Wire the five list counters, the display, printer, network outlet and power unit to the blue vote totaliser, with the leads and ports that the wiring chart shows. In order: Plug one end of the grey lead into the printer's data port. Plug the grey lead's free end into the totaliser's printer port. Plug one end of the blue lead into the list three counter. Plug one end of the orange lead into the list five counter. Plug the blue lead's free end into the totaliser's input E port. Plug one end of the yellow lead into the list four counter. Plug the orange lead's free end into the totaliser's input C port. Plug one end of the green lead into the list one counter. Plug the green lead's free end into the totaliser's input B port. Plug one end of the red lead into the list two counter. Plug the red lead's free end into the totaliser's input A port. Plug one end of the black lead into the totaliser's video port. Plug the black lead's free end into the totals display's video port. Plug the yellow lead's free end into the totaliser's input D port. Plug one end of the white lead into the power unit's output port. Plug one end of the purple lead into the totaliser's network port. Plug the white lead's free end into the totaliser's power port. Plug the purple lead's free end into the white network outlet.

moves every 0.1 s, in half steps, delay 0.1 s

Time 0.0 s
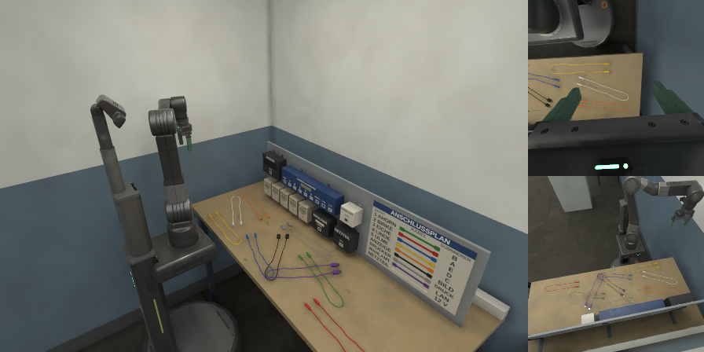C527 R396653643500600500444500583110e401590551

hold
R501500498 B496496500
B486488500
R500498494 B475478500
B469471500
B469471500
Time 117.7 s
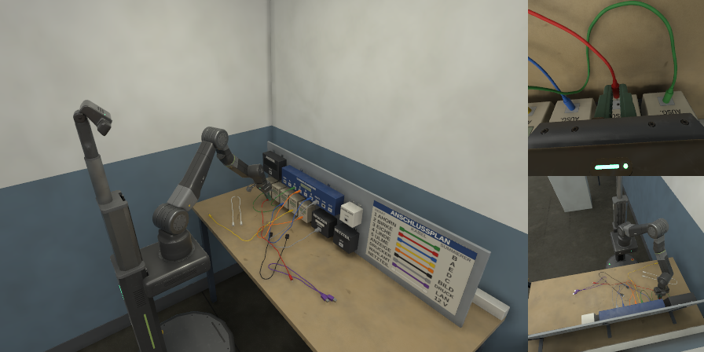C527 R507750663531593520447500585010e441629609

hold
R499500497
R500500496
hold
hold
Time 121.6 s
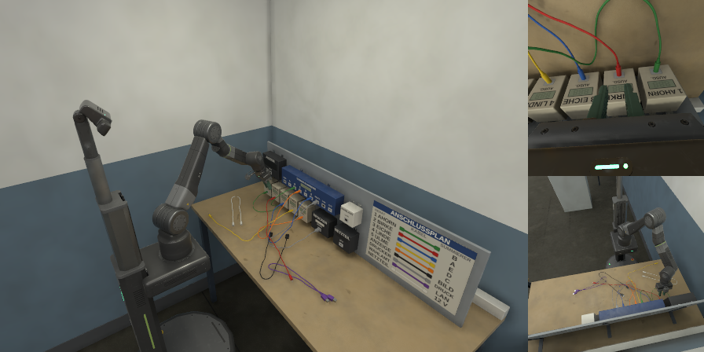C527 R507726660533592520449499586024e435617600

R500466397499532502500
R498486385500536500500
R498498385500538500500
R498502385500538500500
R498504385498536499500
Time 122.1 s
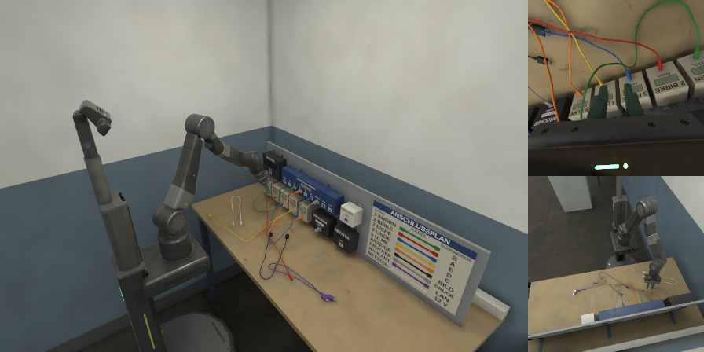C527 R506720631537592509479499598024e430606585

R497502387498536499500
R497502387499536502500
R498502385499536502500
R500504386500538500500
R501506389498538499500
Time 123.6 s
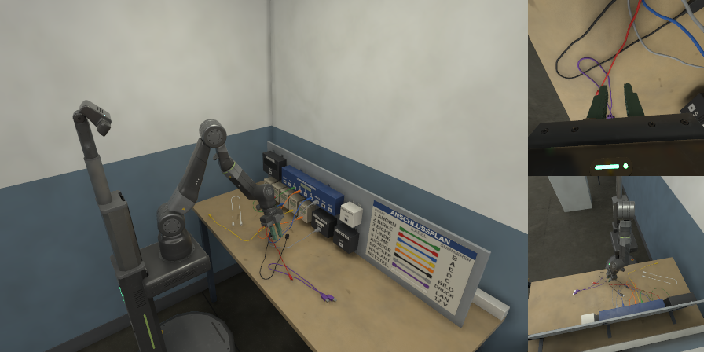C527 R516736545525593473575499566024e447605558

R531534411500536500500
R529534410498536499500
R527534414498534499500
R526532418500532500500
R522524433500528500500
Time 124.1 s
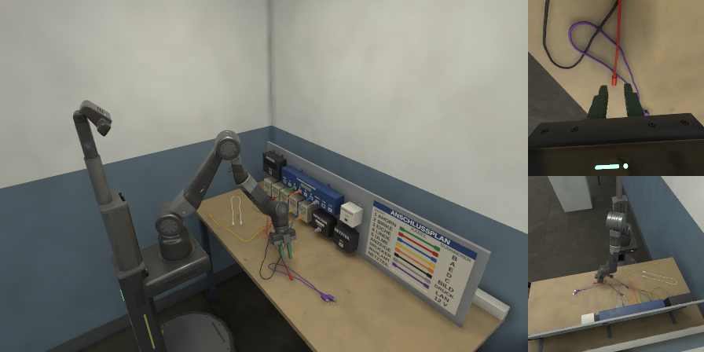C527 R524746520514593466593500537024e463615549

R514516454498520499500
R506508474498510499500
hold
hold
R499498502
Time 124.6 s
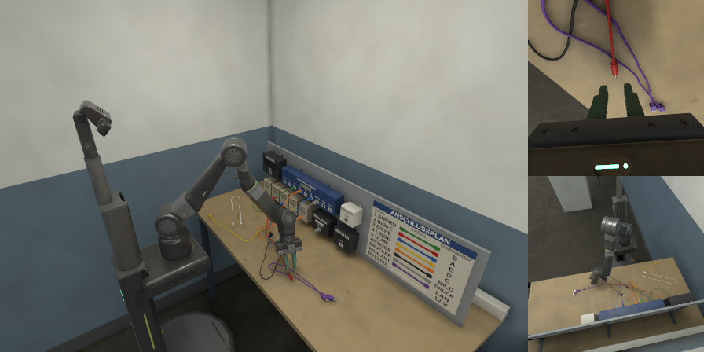C527 R527750511509593464597500525024e470620543

hold
R497510501500500500492
R495530502
R497542501
R497542501
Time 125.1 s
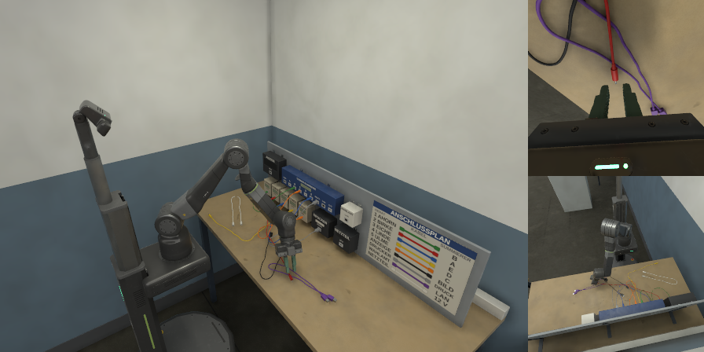C527 R527756511509593464597500525016e473624543

R497536501
R496530500
R497520501
R497508501
hold
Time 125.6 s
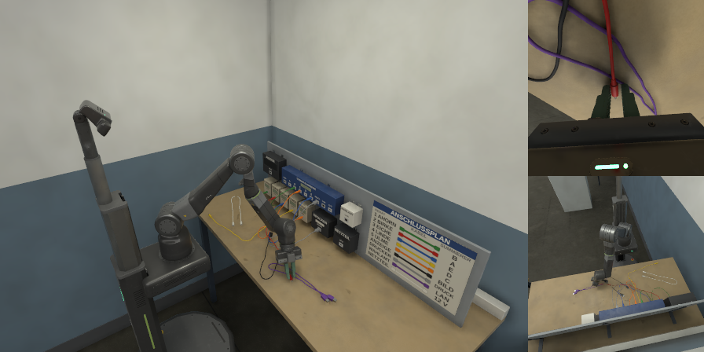C527 R527762511509593464597500525016e477629543

hold
R497504501500500500484
hold
hold
hold
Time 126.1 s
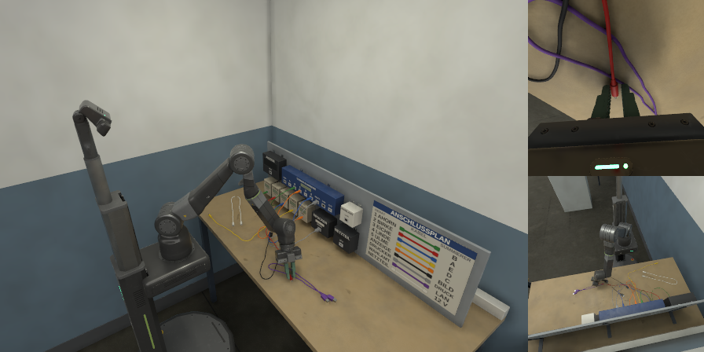C527 R527762511510593464597500525016e477629543

hold
hold
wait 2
R496486500
R496464500
R495432502500498500500
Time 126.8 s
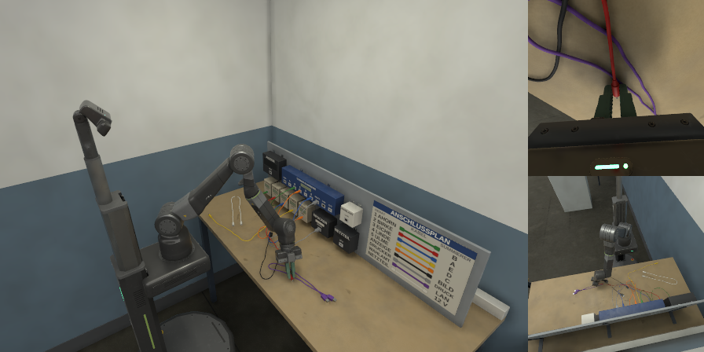C527 R527761511510593464597500525010e476628543

R494408509498496499500
R490396520498490499500
R487396533497482501500
R483404549497474501500
R479412558498468499500
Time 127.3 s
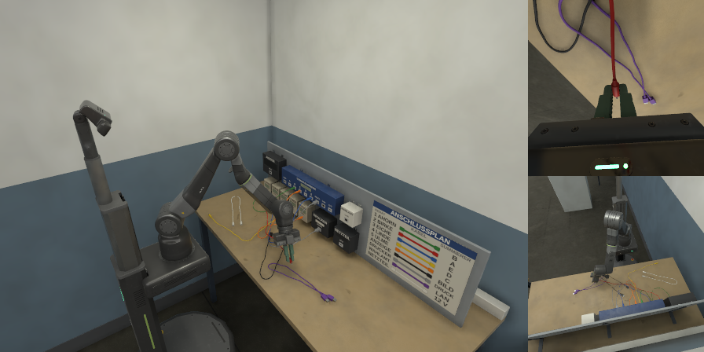C527 R525737515513592464594500533010e460612546

R478418562498464499500
R478422562498464499500
R480424563498466499500
R480422563500466500500
R477422564500464500500
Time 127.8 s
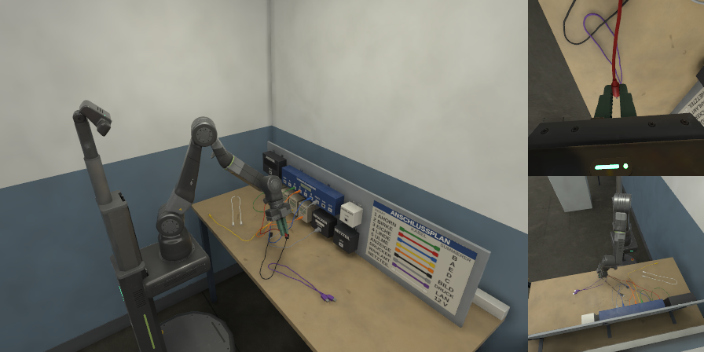C527 R521715533525591468579500562010e438599550

R477424564499464497500
R480424563499464497500
R480424563500466500500
R481428565500466500500
R482436566501464498500
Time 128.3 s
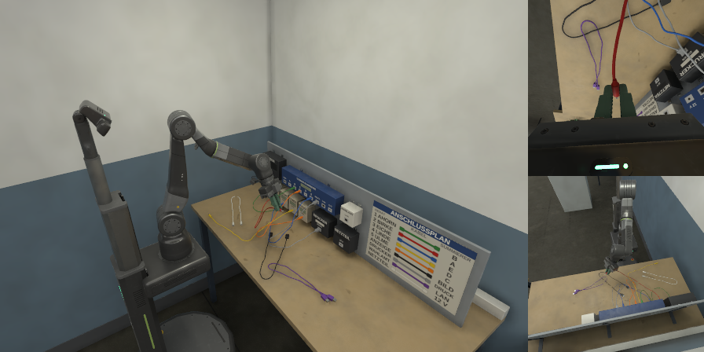C527 R515693551535591478553500585010e417592549

R485450570501464498500
R490462574500464500500
R495478578500464500500
R498492581500464500500
R503508585500464500500
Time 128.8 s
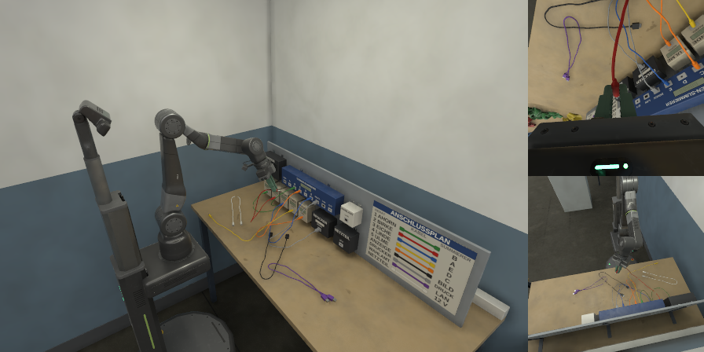C527 R512681571542590491521500598010e408591549

R506520588502466501500
R509530592502466501500
R509536592502464501500
R511540592501464503500
R511538592501464503500
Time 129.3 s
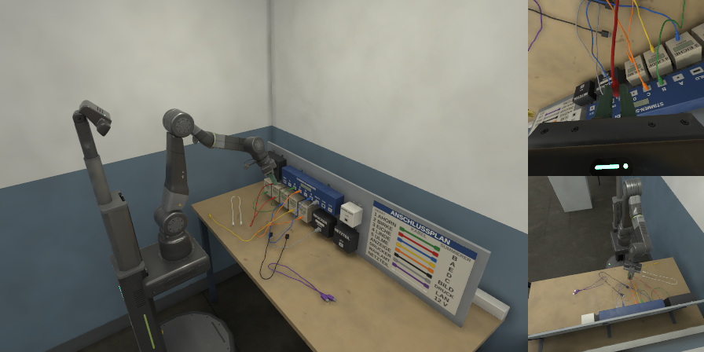C527 R515687596542591505487500599010e416593557

R511538592500464500500
R510538590500464500500
R513544587501468503500
R518548580502472501500
R525552562500480500500
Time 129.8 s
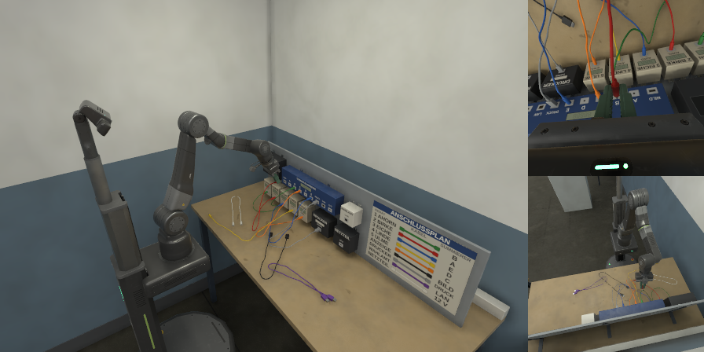C527 R519698621536592518455500589010e428599571

R531552542500490500500
R526544525
R519530512
R509514504
hold
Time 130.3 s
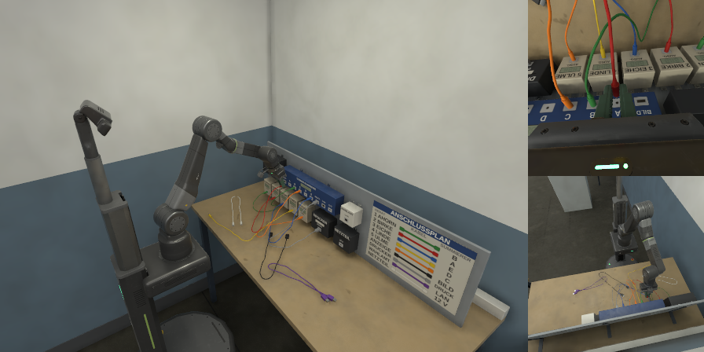C527 R526711633534592521446500584010e438608581

hold
hold
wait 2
R507498503503500499500
R516498508503498499500
R520500510
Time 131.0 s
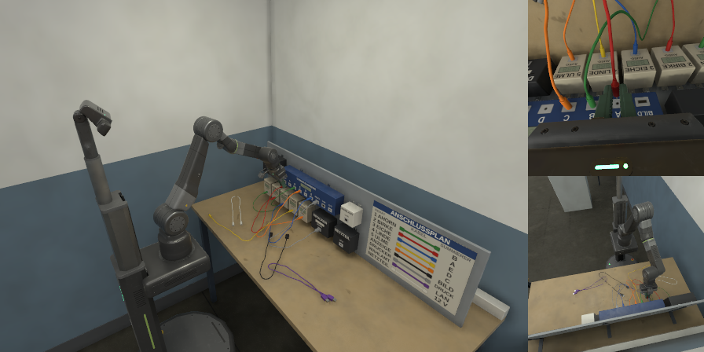C527 R527712633535591522446500584010e439609581

R517500511
R515498510
R515498510
R519498512
R517498511
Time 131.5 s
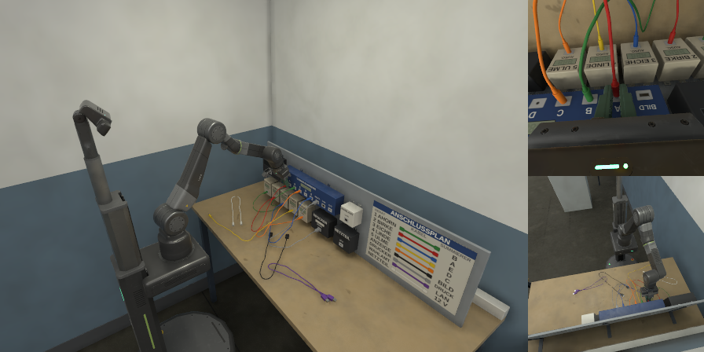C527 R532712636534591522446500584010e443612584

R515498510
hold
hold
R502496501
R497496497
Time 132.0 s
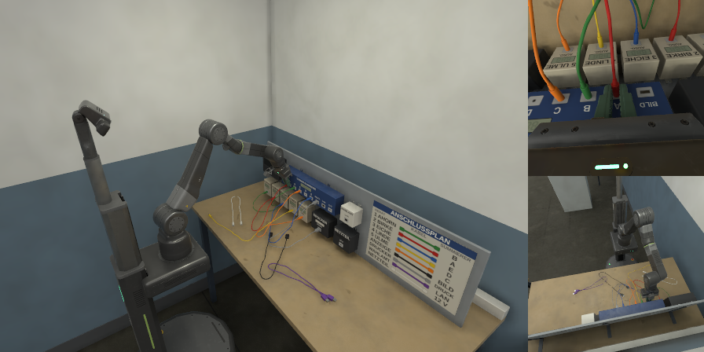C527 R534712637533592522446500584010e444613584

R495496496
hold
R497496497501500498500
hold
hold
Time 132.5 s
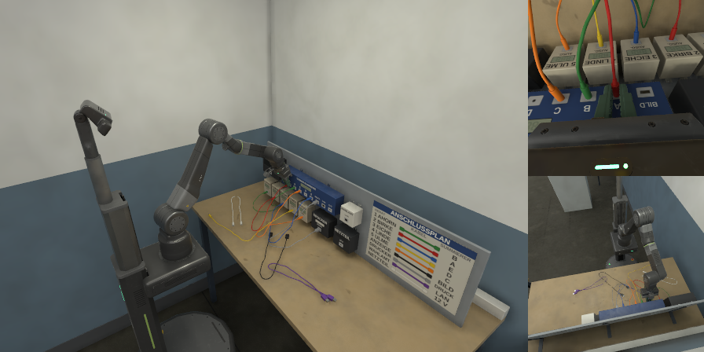C527 R534712637535591523446500584010e443612584

R497496497500500500512
hold
hold
hold
R497496497
R491482494
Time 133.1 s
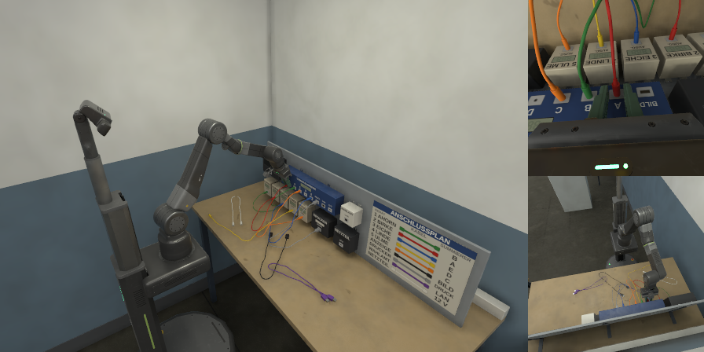C527 R533712637535591523446500584022e443612584

R482466486
R461460463499496502500
R445470437499490504500
R444504420495484507500
R449540411493478508500
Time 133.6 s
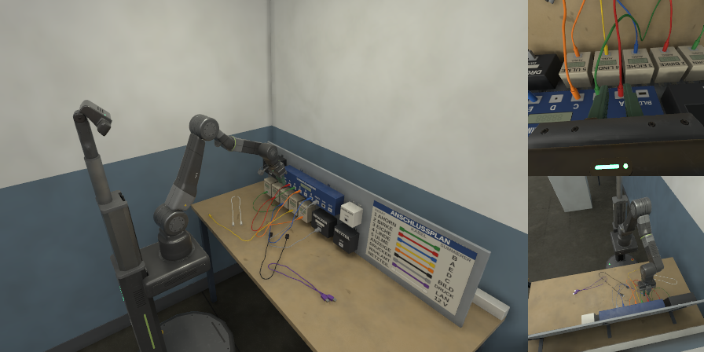C527 R524705627532592524441499581022e436605576

R452556408492476510500
R451556406492476510500
R451558406491474507500
R456560405491474507500
R461564407488474508500
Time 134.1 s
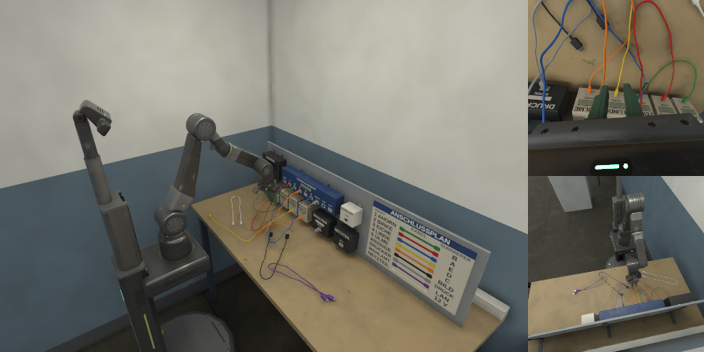C527 R510721602519595523424500565022e434601567

R468566408488472508500
R474570408486470507500
R478572408486468507500
R483570414486470507500
R486564421487472506500
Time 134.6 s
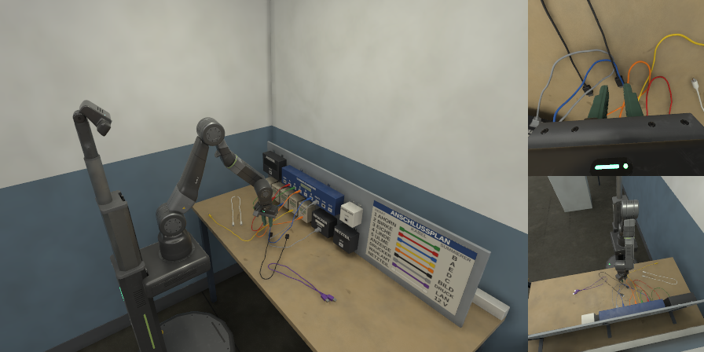C527 R502740576506599515409499541022e445605563

R490548442488478502500
R491530462491486501500
R495514481
hold
hold
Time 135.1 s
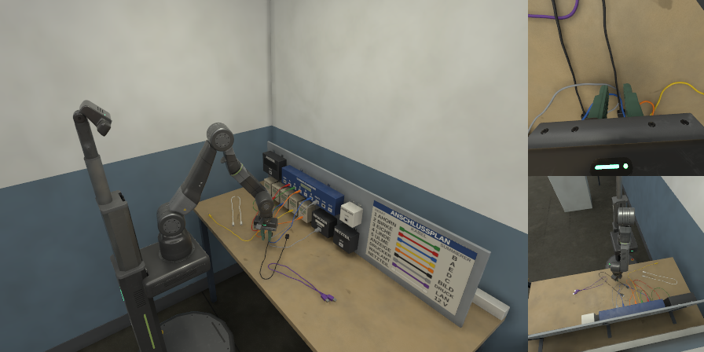C527 R501750565502600509404500527022e454610561

hold
hold
R497498501
hold
R497498501
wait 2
R498514499
R498532499
R498546499
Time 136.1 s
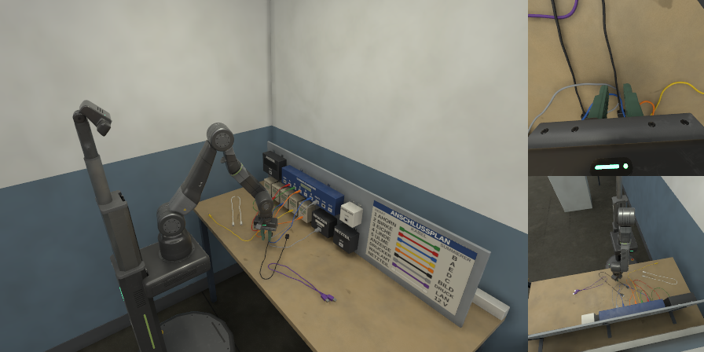C527 R500751565502600509404500527022e455611562

R499550497501498498500
R499542497
R498528499500500500500
R498512499
hold
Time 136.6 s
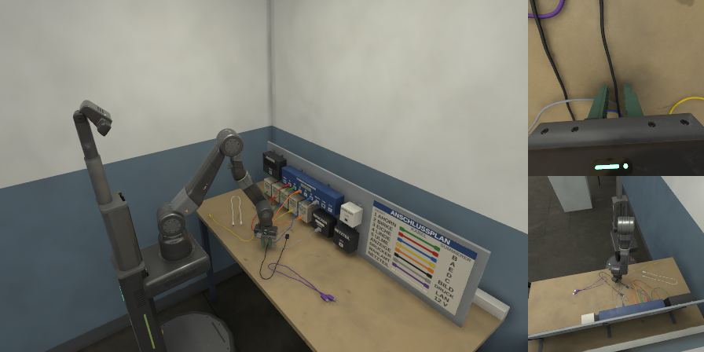C527 R501763565502600509404500527022e464619564

hold
R497498501500500500478
hold
hold
R498500499
hold
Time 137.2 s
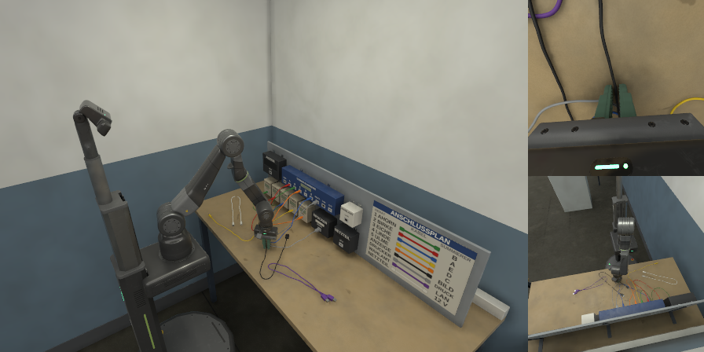C527 R501763565502600509404500527003e464619564

hold
R498496499501500498500
R500488500505502498500
R500478500510506497500
R501472498512506498500
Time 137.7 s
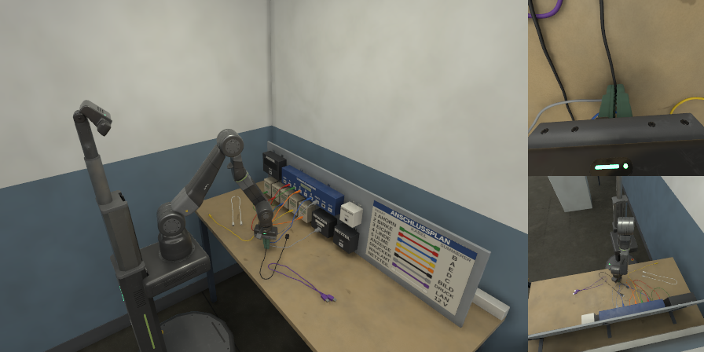C527 R501762565503599510404500527002e463618564

R501470496512506496500
R500472494512506496500
R500472489512506496500
R499474476512506496500
R497476464512506496500
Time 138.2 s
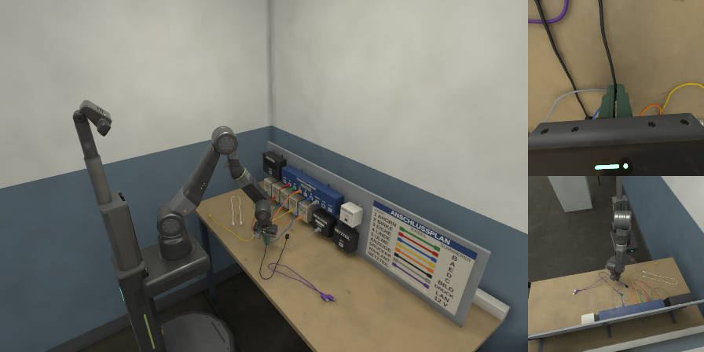C527 R501755563508597521406500533002e459613557

R498478463510504495500
R497482469508502497500
R496490483504502500500
R498496495
hold
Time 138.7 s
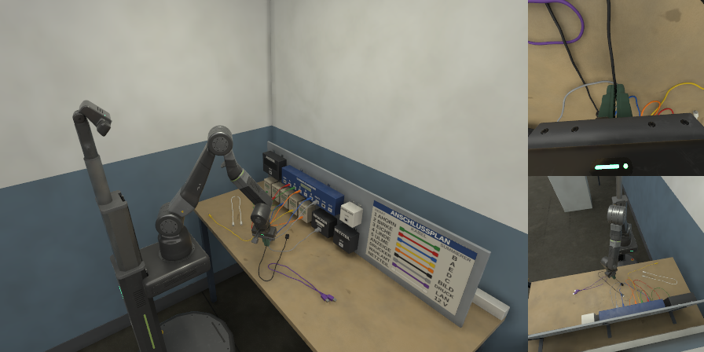C527 R501750555511595529407500537002e456609548

hold
R496482500501498498500
R491464501503498499500
R489452500503496499500
R491448496503494497500
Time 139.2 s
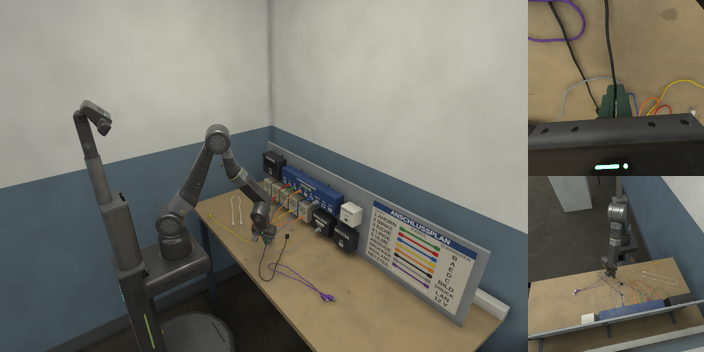C527 R501746555511595530407500536002e453607547

R489454485503492499500
R488464471502488501500
R489476468502486501500
R489486472500488500500
R493492484500492500500
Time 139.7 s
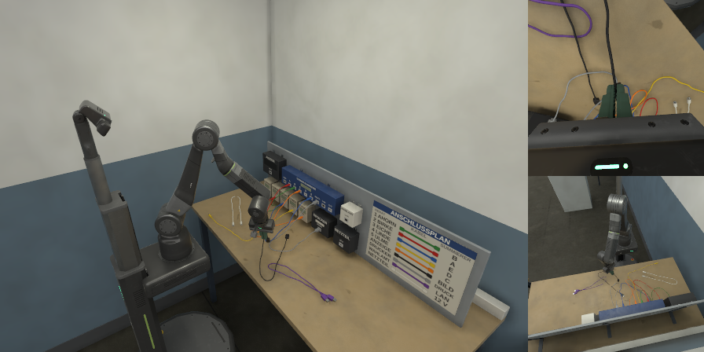C527 R498736550509594533404500527002e443602543

hold
R497500501
R497500501
hold
hold
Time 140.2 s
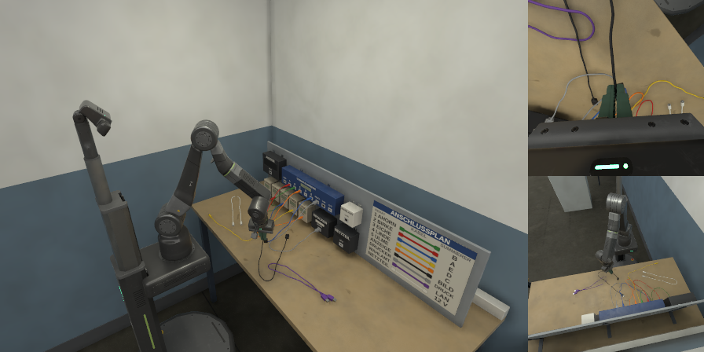C527 R497735548508594533403500524002e443601541

hold
hold
hold
R493502502501494498500
R491504501501488498500
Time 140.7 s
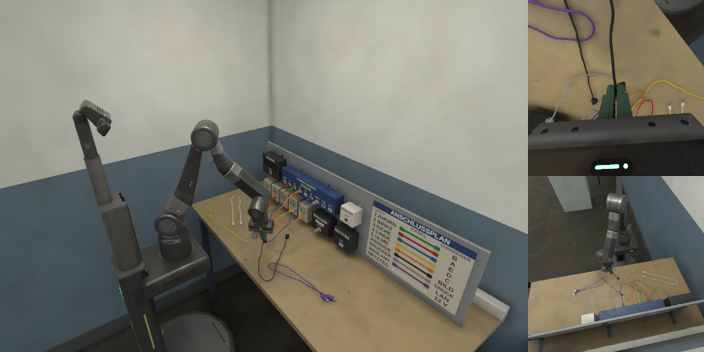C527 R497735548508594533403500524002e443601541

R487504501500484500500
R484506502502480501500
R484508502503478499500
R484508502503478499500
R482506502500478500500
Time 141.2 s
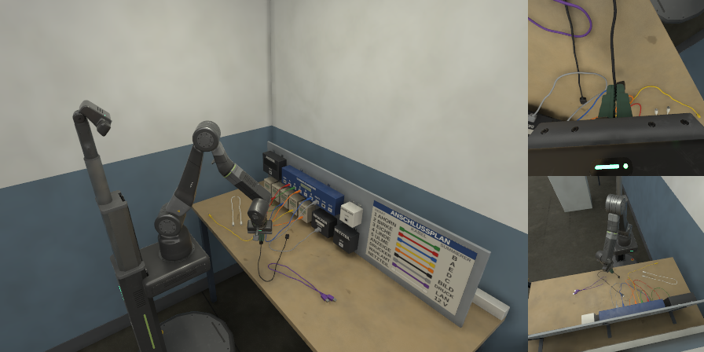C527 R494737548503593536400500507002e445602541

R484506502500478500500
R484508502502478501500
R484508502502478501500
R485510500500480500500
R484512496498480499500
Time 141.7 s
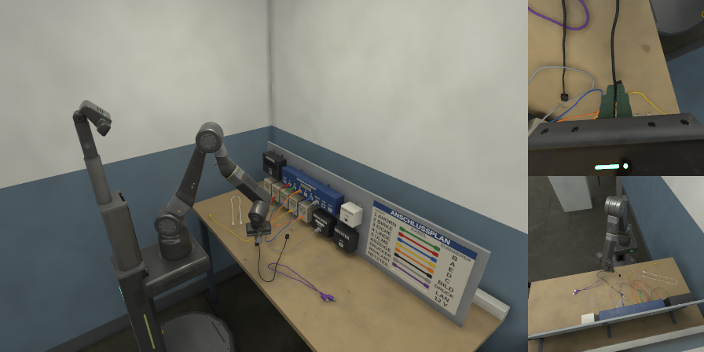C527 R490739549495593537401500486002e447604541

R491522486496482499500
R497532475493486497500
R504538469489490496500
R504538467487492495500
R504536469485492494500
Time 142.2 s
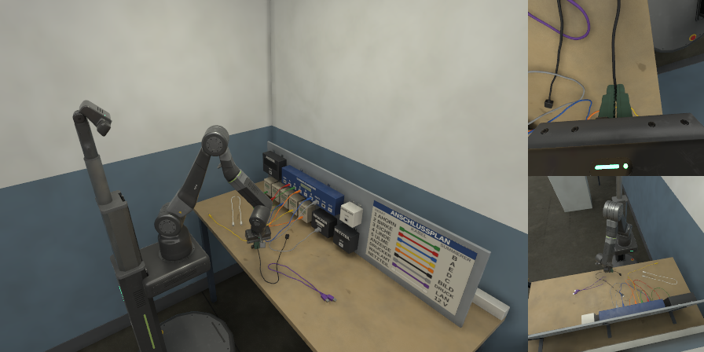C527 R489746544491595530404500471002e454607541

R505534472485492494500
R505530476487494495500
R505528476487496495500
R504528478487496495500
R504528478487496495500
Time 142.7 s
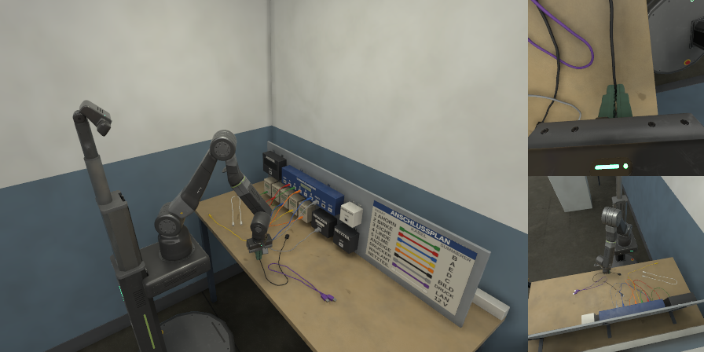C527 R490756536494598518406501465002e460612541

R504524480489498496500
R503520482491498496500
R502510490
hold
hold
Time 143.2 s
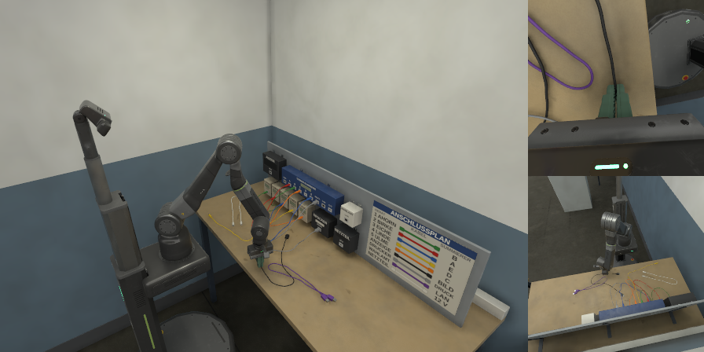C527 R492762531496600509407500463002e465616541

hold
hold
R497500501498500499529
hold
hold
hold
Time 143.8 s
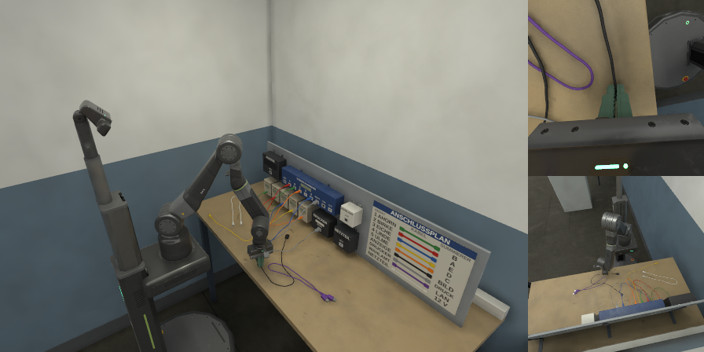C527 R492762531497600508407500463002e465616542

hold
hold
hold
hold
R498490499
R498474499
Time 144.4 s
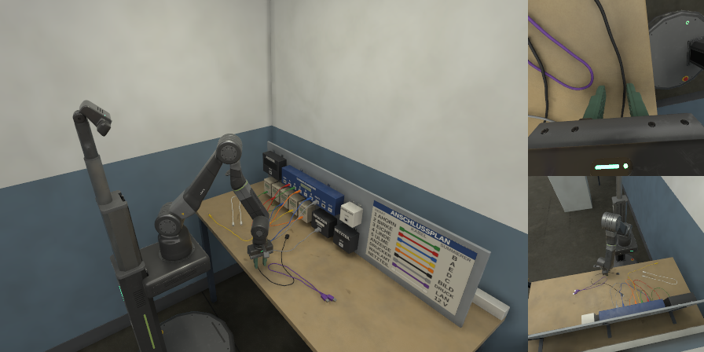C527 R492761531497600508407500463031e465616542

R493456506502500501500
R489436517506498502500
R481442538513498505500
R467468567522496509500
R461490582525496512500
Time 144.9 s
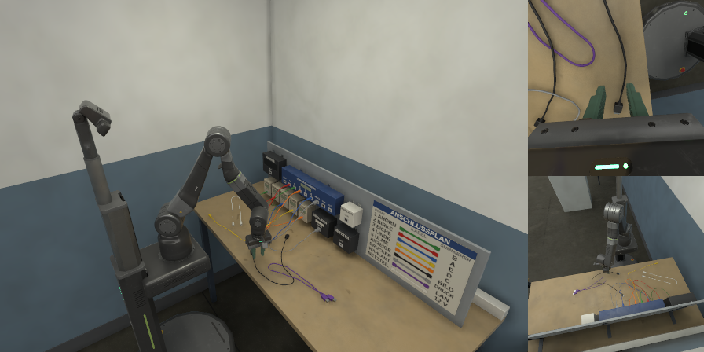C527 R489749537494599515408500462031e455608542

R460498579525496512500
R468500565522496511500
R476502544517498507500
R485502526509498504500
hold
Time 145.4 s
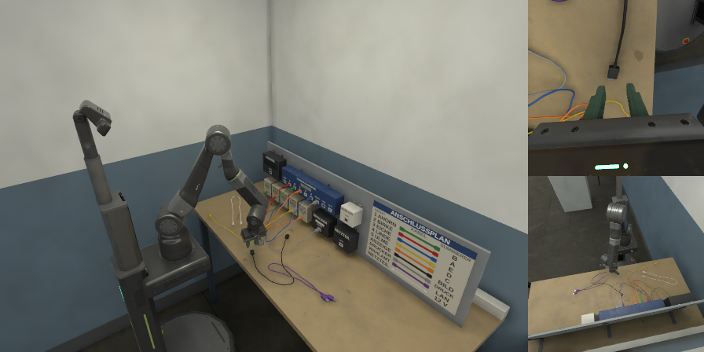C527 R481749555485593533409500458031e455608546

R497498503502500501500
hold
hold
R500504500500506500500
R500510500500512500500
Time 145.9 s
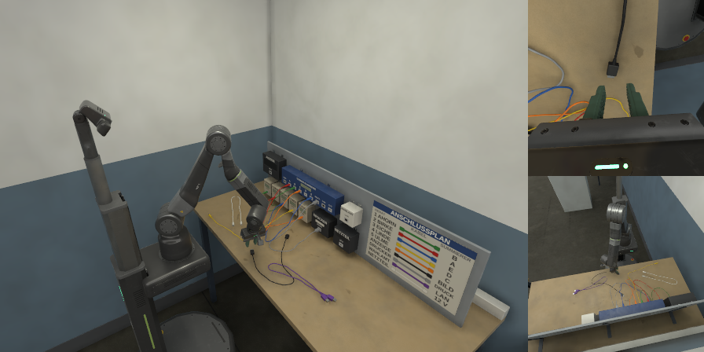C527 R481749555485593534408500460031e455609546

R499516502500518500500
R499518504500522500500
R501520503500524500500
R501522503500524500500
R501528503500520500500
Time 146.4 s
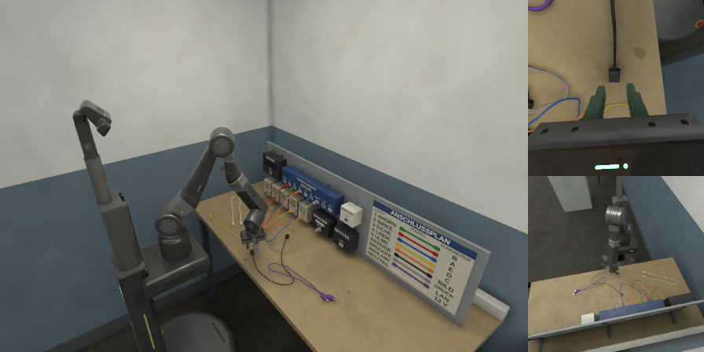C527 R482754556491593536403500477031e458611546

R499532502500516500500
R497532501
R498528499
R498516499
hold
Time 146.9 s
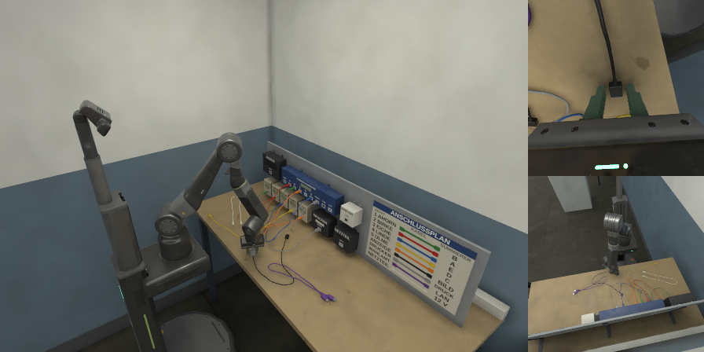C527 R482763556495593537401500487031e465616545

hold
R497498501500500500469
hold
hold
hold
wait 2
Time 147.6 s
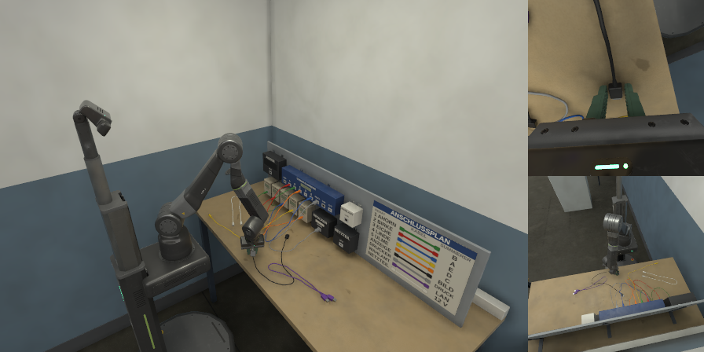C527 R482763556495593537401500486019e466617545

R498496499
R498480499
R498460499
R498434499500502500500
R500410496
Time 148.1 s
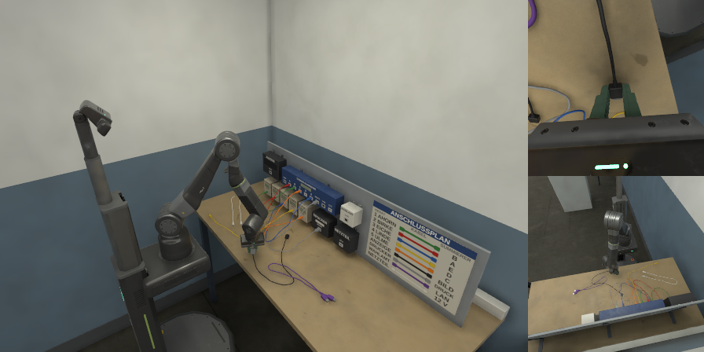C527 R482758556495593537401500487018e462614545

R503396486500506500500
R508394475502512501500
R513396462502518501500
R518400453500524500500
R520402450500526500500
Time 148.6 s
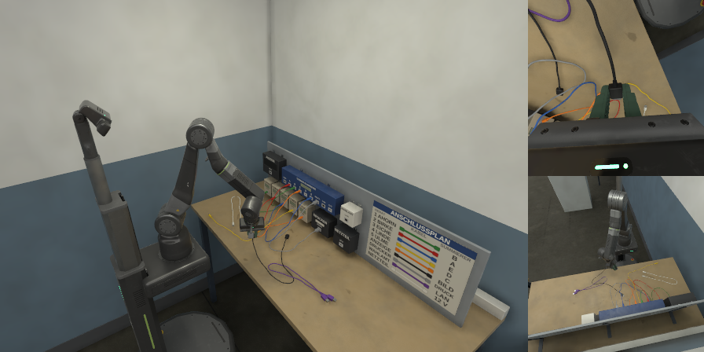C527 R484731550498592538400500496018e436598541

R521404448502526501500
R523404447502526501500
R523404447502526501500
R521406448500526500500
R521406448503526499500
